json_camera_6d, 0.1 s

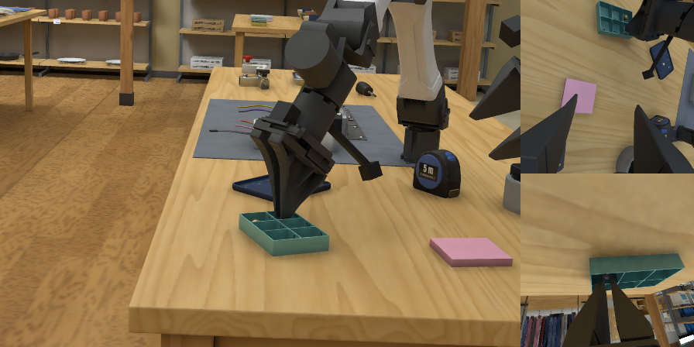R 32 50 1088, -49 85 -16, 62 22 -75, 9. L 266 -50 977, -58 66 47, -9 -63 77, 75. Camera 341, 5 -97 -25
{"right": {"position": [0.032, 0.050, 1.088], "rotation": [0.607, 0.471, 0.640, 0.622, 0.220, -0.751], "gripper": 0.009}, "left": {"position": [0.266, -0.050, 0.977], "rotation": [-0.810, -0.403, -0.426, -0.091, -0.631, 0.770], "gripper": 0.075}}

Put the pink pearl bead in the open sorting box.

{"right": {"position": [0.032, 0.055, 1.090], "rotation": [0.606, 0.474, 0.639, 0.622, 0.218, -0.752], "gripper": 0.006}, "left": {"position": [0.266, -0.050, 0.977], "rotation": [-0.810, -0.403, -0.426, -0.091, -0.631, 0.770], "gripper": 0.075}}
